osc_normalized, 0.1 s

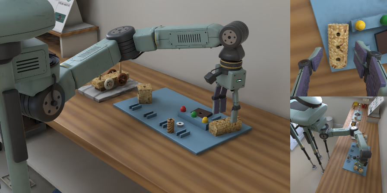R 727 -231 74, 0 0 -100, 20 98 0, 61. Base. Camera -169 -967 632, 56 72 -41, 79 -62 1

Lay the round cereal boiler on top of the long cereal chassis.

[0.000, -0.001, -0.005, 0.000, 0.000, 0.000, -0.01, 0.000, 0.000, 0.000]
